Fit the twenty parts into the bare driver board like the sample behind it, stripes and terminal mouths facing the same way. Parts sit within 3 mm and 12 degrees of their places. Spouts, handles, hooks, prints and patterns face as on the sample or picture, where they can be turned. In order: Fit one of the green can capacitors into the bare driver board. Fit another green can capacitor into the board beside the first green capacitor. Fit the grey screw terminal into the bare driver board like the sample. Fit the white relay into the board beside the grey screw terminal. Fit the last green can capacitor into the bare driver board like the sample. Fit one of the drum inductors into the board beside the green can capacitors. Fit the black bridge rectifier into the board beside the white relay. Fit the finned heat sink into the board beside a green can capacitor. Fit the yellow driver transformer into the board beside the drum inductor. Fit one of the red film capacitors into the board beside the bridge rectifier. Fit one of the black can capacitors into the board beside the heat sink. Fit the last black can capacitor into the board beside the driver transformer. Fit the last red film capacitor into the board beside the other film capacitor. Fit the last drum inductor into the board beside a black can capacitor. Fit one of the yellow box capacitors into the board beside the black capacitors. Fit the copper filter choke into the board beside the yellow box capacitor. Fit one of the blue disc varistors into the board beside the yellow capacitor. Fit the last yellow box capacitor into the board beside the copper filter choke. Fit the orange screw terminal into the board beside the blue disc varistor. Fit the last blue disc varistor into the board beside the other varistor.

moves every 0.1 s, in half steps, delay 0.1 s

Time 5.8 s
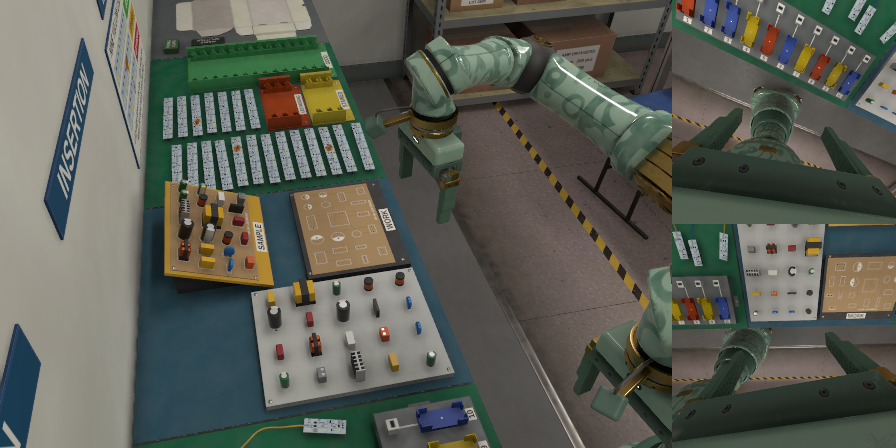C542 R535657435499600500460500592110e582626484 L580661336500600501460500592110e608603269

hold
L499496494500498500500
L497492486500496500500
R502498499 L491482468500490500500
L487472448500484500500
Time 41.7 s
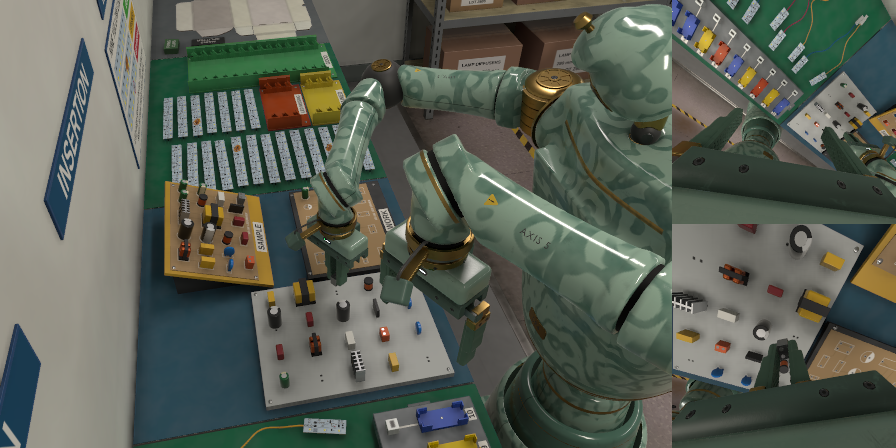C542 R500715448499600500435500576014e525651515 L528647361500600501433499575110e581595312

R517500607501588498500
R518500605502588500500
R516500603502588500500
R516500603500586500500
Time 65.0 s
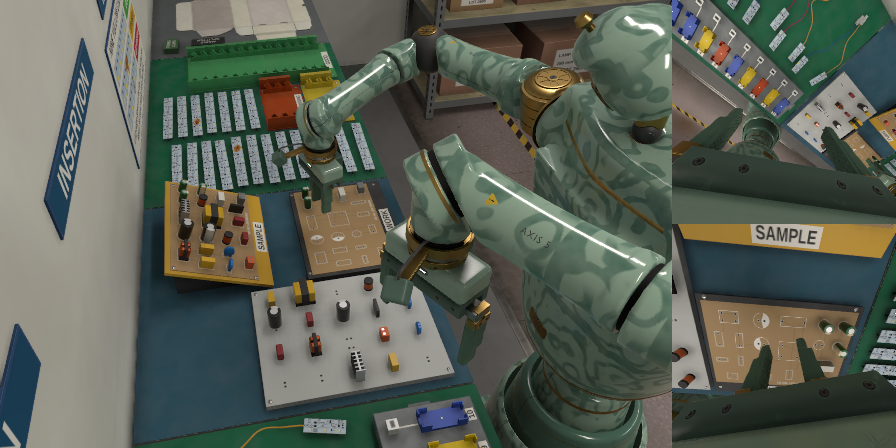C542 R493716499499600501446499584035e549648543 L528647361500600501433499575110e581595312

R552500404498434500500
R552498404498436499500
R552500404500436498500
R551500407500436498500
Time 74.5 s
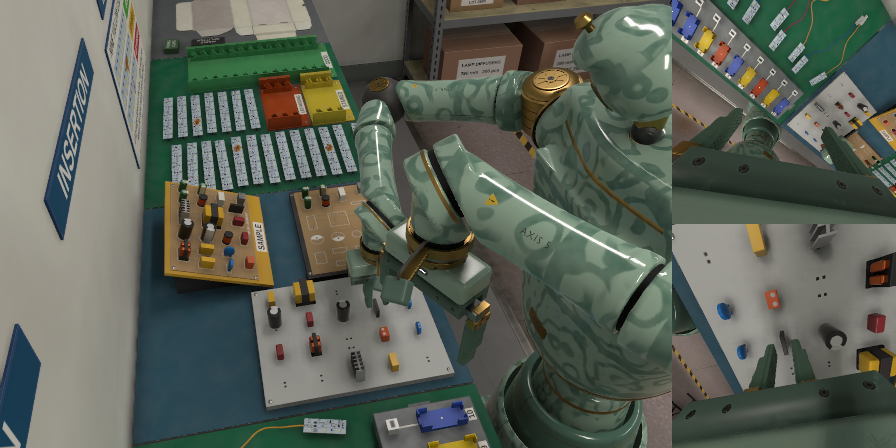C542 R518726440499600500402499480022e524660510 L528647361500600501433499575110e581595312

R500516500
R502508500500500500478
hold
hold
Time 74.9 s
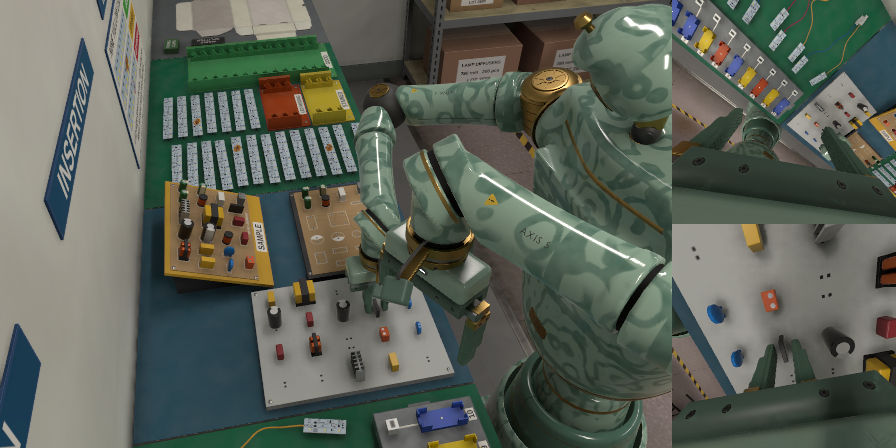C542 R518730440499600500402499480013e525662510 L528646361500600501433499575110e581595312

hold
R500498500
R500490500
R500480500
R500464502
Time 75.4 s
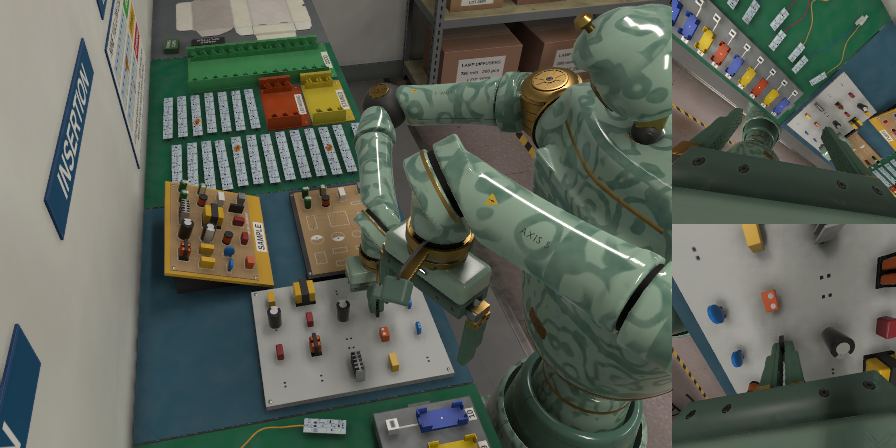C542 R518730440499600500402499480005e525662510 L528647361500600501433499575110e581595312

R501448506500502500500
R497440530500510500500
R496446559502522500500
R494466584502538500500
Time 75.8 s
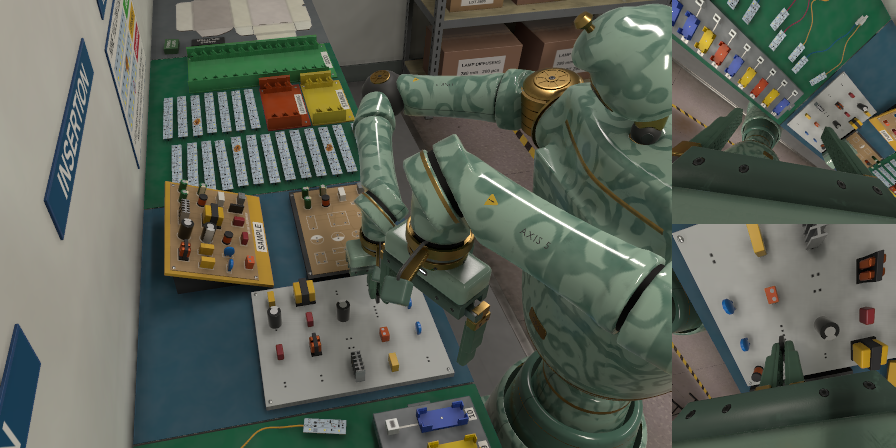C542 R518720442499600500401499484005e525655513 L528647361500600501433499575110e581595312

R493486597500552498500
R492496601500560498500
R492498601502564500500
R492500601502566500500
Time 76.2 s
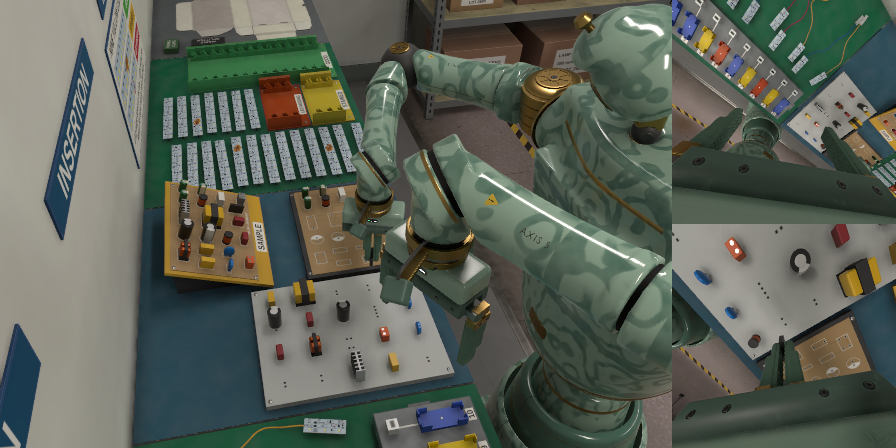C542 R516715462499600500402500520005e536650531 L528647361500600501433499575110e581595312

R492500601502566500500
R493500603502564500500
R491500603500564500500
R490500601500564500500
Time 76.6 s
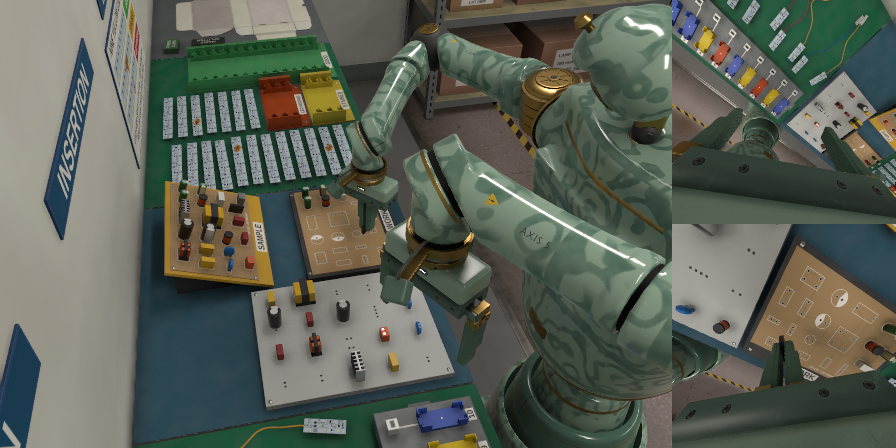C542 R515715485500600500423500564005e552647545 L528647361500600501433499575110e581595312

R492500601502562500500
R492500601502558500500
R491504597500552500500
R494518582500536502500
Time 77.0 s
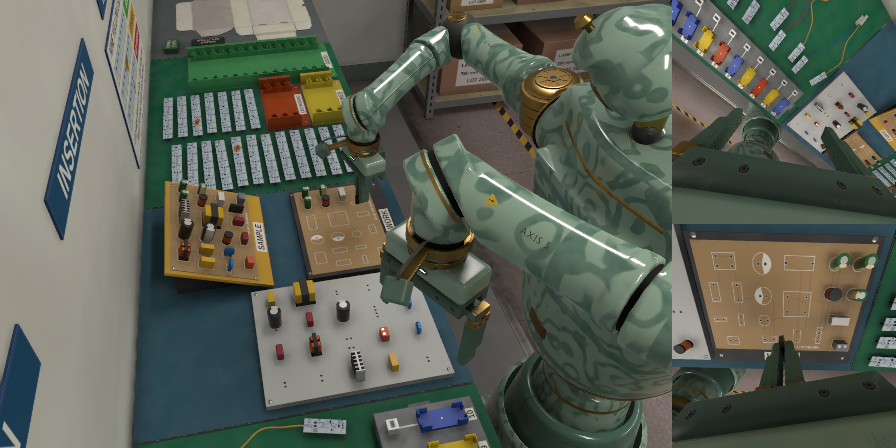C542 R513715507500600500461500592005e567645553 L528647361500600501433499575110e581595312

R495534563502522501500
R498542533502512500500
R501540510
R502530500
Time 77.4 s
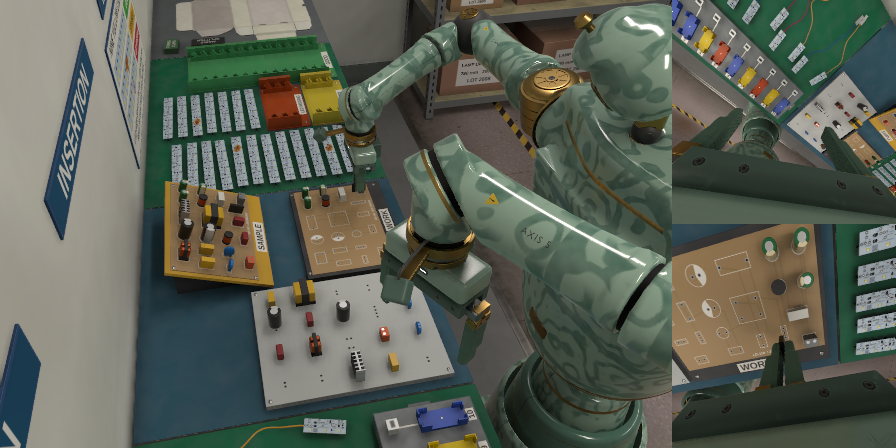C542 R512722521500600500480500598005e572645554 L528646361500600501433499575110e581595312

R502518500
R500508500
hold
hold
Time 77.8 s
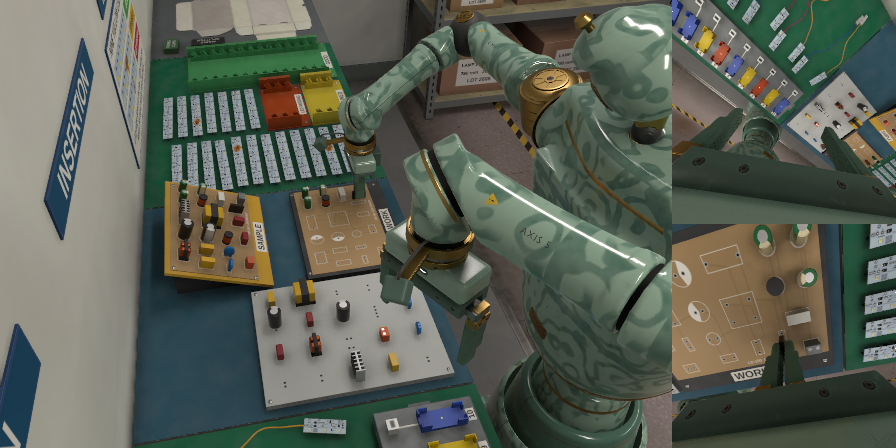C542 R512726521500600500480500598005e570645554 L528646361500600501433499575110e581595312

hold
R502502500
R502508500
R500510500
R498510500
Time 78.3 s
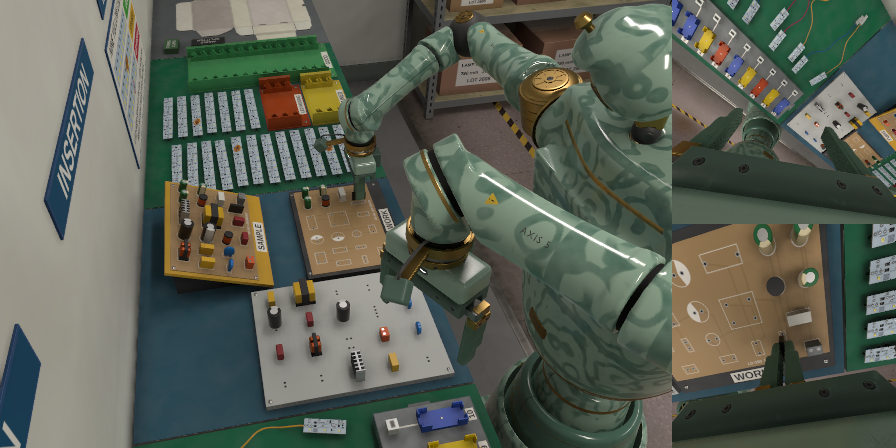C542 R512727521500600500480500598005e570646554 L528646361500600501433499575110e581595312

R500512502
R502512501
R502506500
R502500500
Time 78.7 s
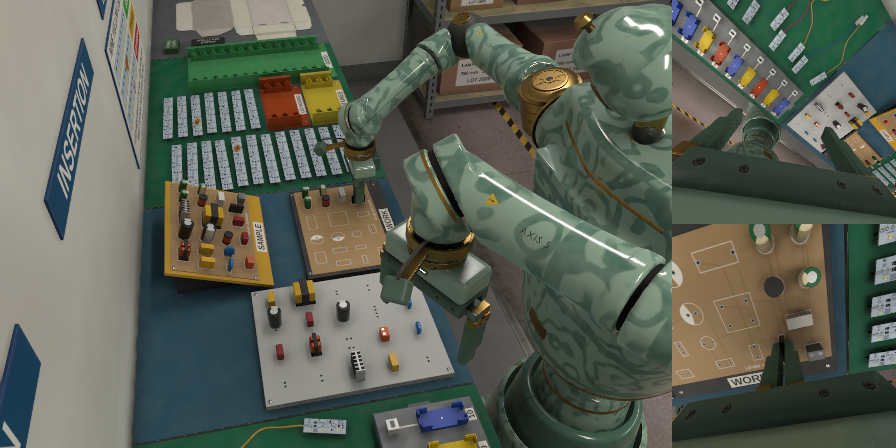C542 R512730521500600500480500598005e569646554 L528646361500600501433499575110e581595312

hold
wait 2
R502500500500500500510
R502500500500500500508
hold
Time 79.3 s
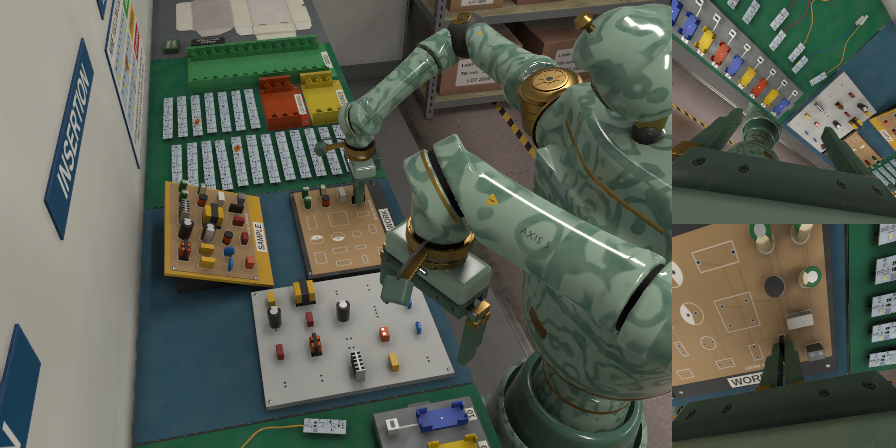C542 R512730521500600500480500598014e570646554 L528647361500600501433499575110e581595312

R500498500
R500494500
R500486500
R500470498
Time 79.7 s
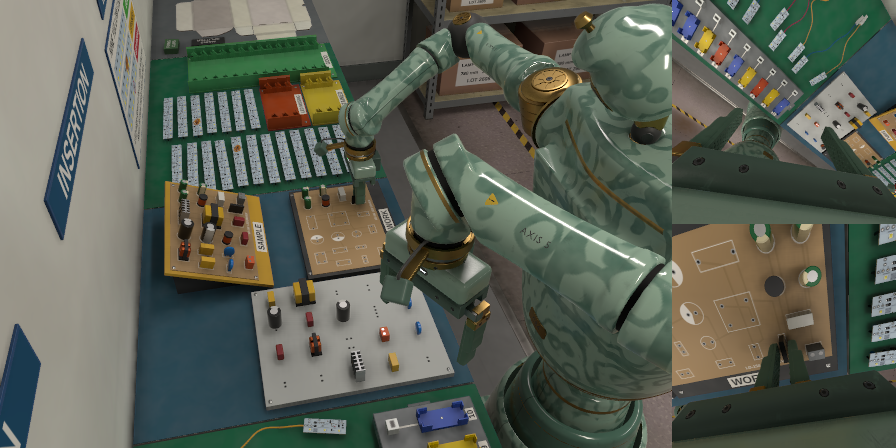C542 R512729521500600500480500598013e570646554 L528646361500600501433499575110e581595312

R501452496
R500448477500496500500
R498454445500488500500
R499468416500480500520
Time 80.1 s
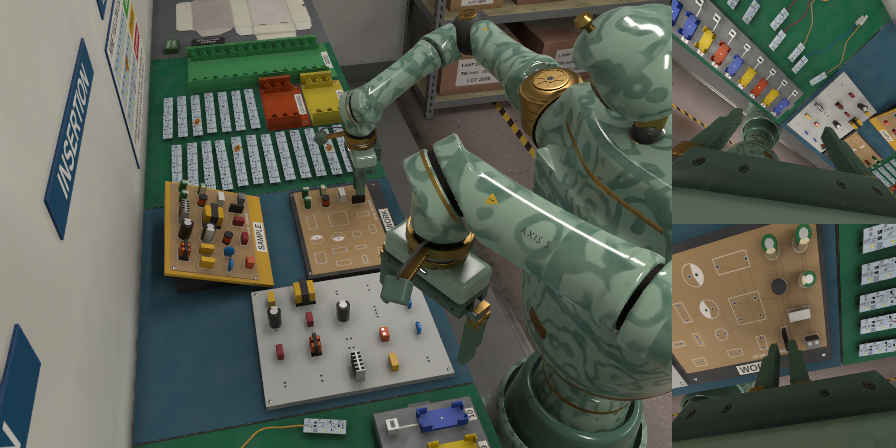C542 R512721519499600500479500598013e571645554 L528646361500600501433499575110e581595312

R499484399500474500500
R498496395500466500500e431508470
R499500397500460500500e424506461
R498498395500458500500
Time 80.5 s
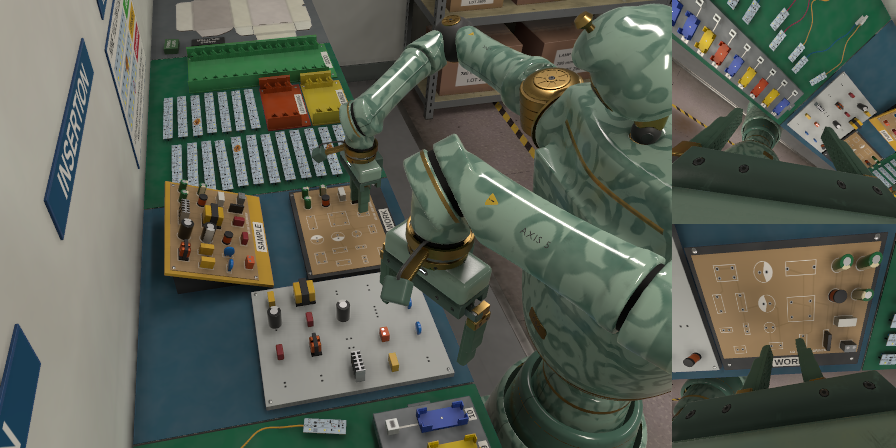C542 R512717498499600501461499592033e560646550 L528646361500600501433499575110e581595312

R500500395500456498500
R501500397498456499500
R499500397498456500500
R498498395498456500500
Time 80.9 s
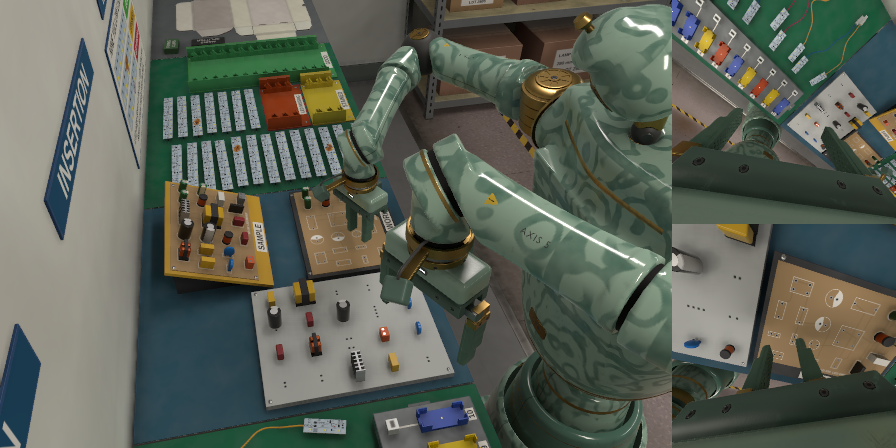C542 R511717475500600501433499574033e543649538 L528646361500600501433499575110e581595312

R498498393500456500500
R498500395500456500500
R498500395498456500500
R498498395498456500500
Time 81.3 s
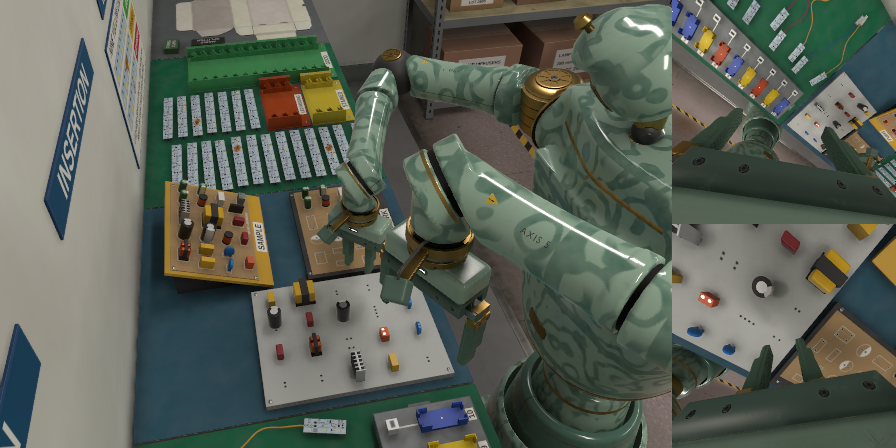C542 R510717452500600501412499547033e528651520 L528646361500600501433499575110e581595312

R499498397498456500500
R499498397499456502500
R499500397499458502500
R498500403498460500500
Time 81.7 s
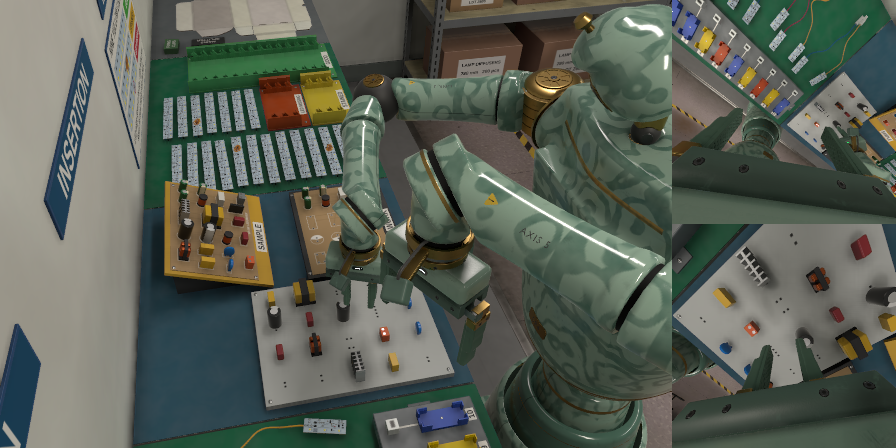C542 R510717429500600501401499515033e519654499 L528646361500600501433499575110e581595312

R497502416498464500500
R497508433499470502500
R499516447499476502500
R500518467500486500500
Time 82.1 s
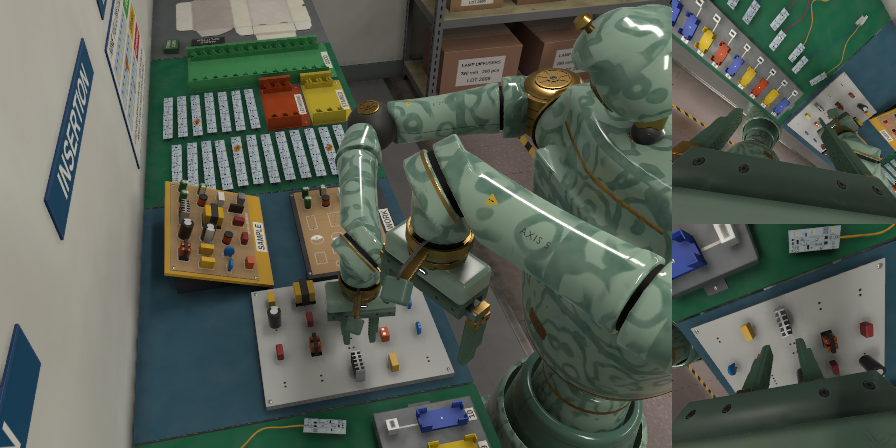C542 R509718410499600501401499488033e517656481 L528647361500600501433499575110e581595312

R499516486500492500500
R499512496
hold
hold
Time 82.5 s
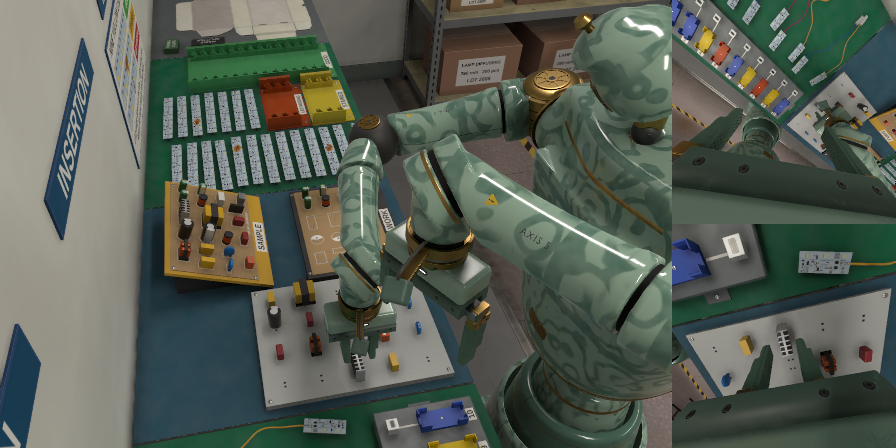C542 R509721406500600501402500480033e518659476 L528647361500600501433499575110e581595312

hold
R500510500
R498522500498500500500
R500526500
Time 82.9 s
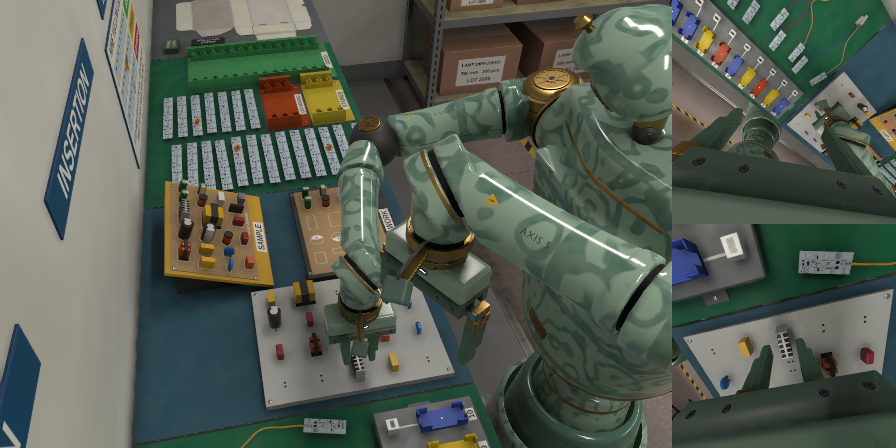C542 R509723406499600501402500480033e518660476 L528646361500600501433499575110e581595312

R500526502
R500518500
R500506500500500500467
R502500500
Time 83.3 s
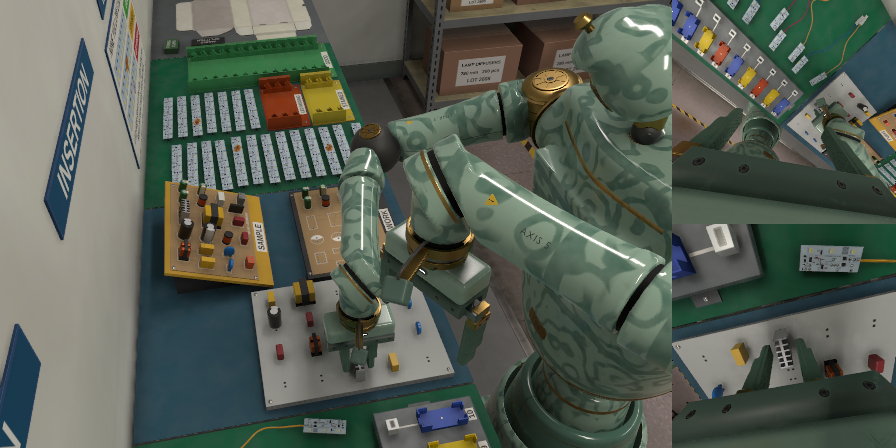C542 R508728406499600500402499480033e519663476 L528647361500600501433499575110e581595312

hold
hold
hold
R500490502
R500478502
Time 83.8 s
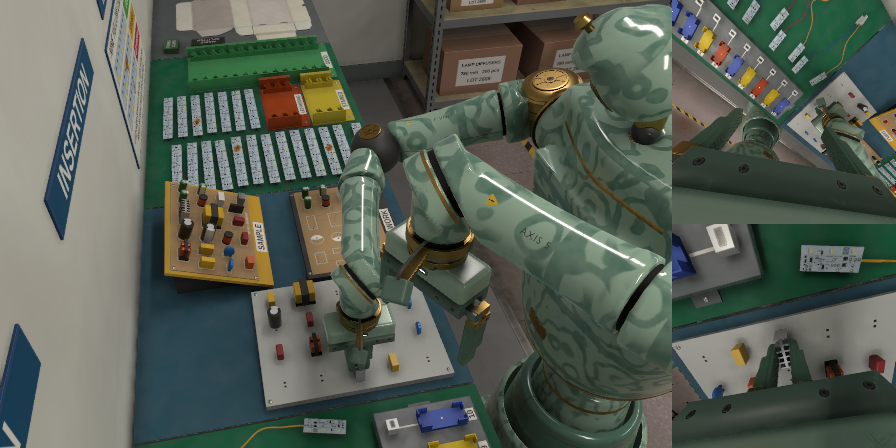C542 R509728406499600500402499480016e519663476 L528647361500600501433499575110e581595312

R500460502
R498446507
R492440535
R484446566
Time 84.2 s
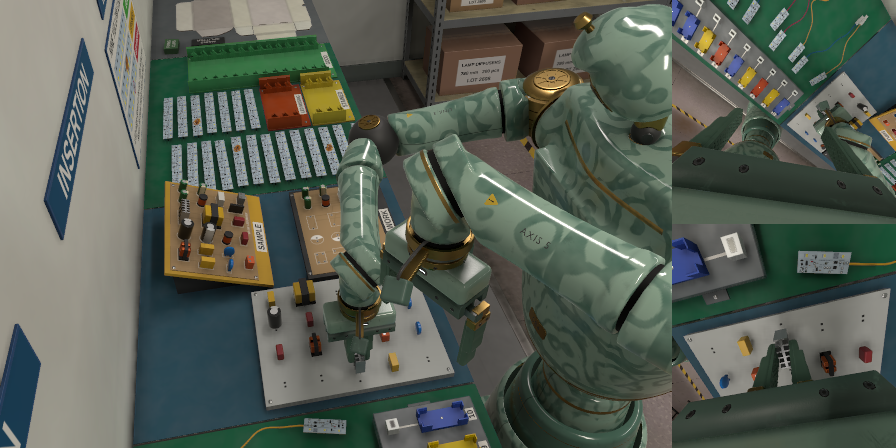C542 R508720406499600500402499480016e517658477 L528647361500600501433499575110e581595312

R479468590
R476488603
R475498607
R474500608
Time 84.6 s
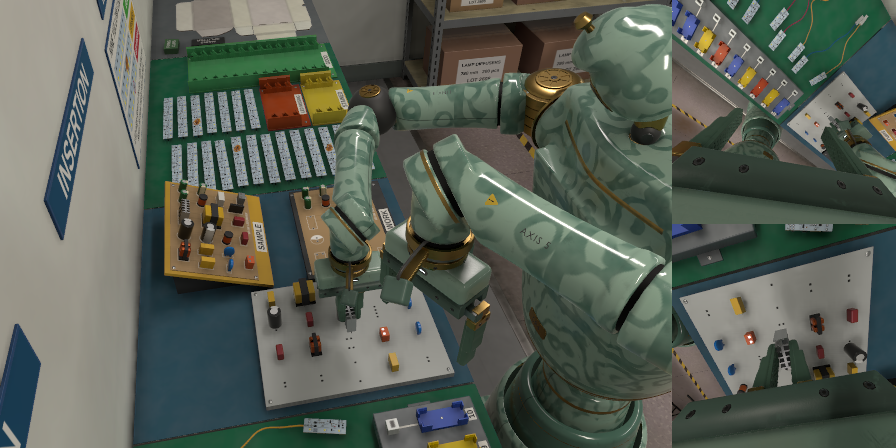C542 R504712424499600499402499480016e518653495 L528647361500600501433499575110e581595312

R474500610
R475502607
R475500605
R475500607
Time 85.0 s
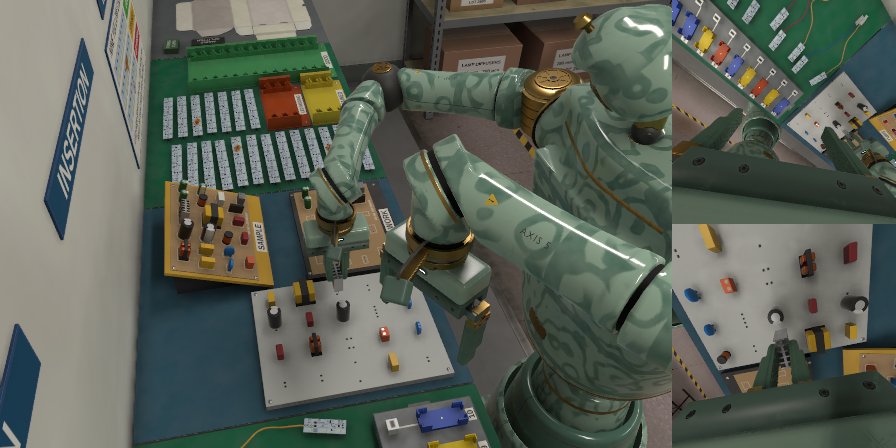C542 R499713448499600499402499480016e525653515 L528647361500600501433499575110e581595312

R475500607
R474500608
R473500606
R475500605
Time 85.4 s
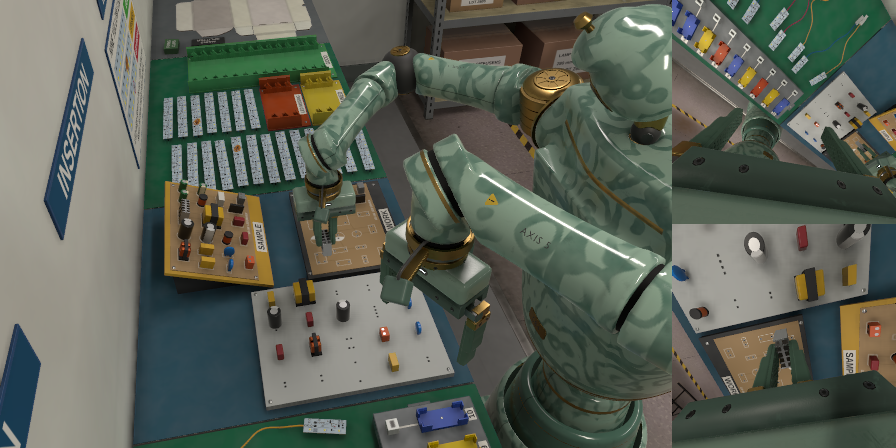C542 R493713471500600500402499480016e535652530 L528646361500600501433499575110e581595312

R475500605
R475504603
R479516590
R484530568
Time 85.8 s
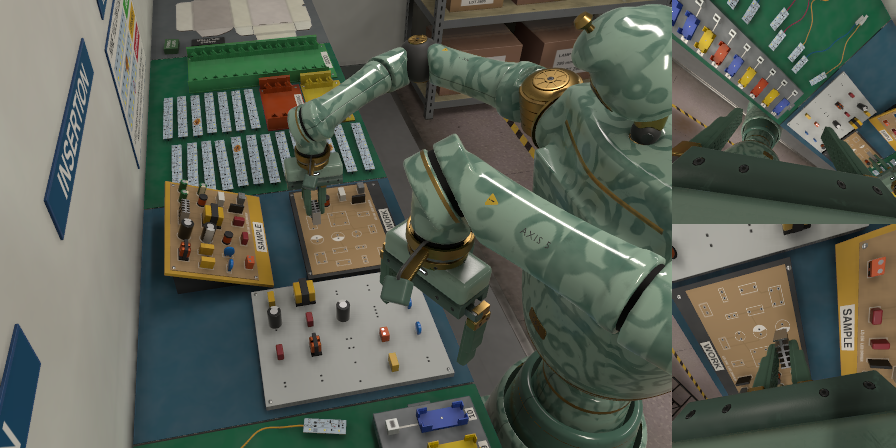C542 R488713494500600499402500480016e544651539 L528646361500600501433499575110e581595312

R491538539
R497542513
R500534500
R501520498
